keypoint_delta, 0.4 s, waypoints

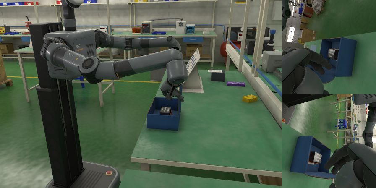R 149 400 1009, 50 76 41, -64 1 77, 43, tips 17 17 124, 26 77 125, 6 77 125, -15 77 121. L 227 451 1518, 41 83 -38, 65 2 76, 78, tips 17 1 124, 28 -94 125, 6 -94 124, -17 -94 121. Base. Camera 1413, -1 35 94, 100 2 0

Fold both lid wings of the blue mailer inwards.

R500500500503500496497500503t500500500i500499500m500500500r500500500 L545456495489479416448484484t500499500i500500500m500500500r500500500 B500500500
